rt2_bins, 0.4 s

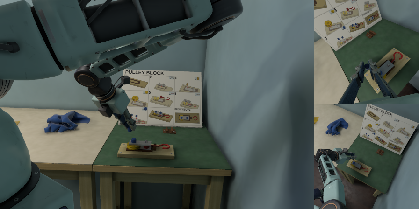R 527 154 94, 66 4 -75, 7 -100 0, 17. Base. Camera -37 -305 364, 83 50 -25, 53 -85 4

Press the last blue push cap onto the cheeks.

0 127 78 124 128 126 123 237 128 128 128
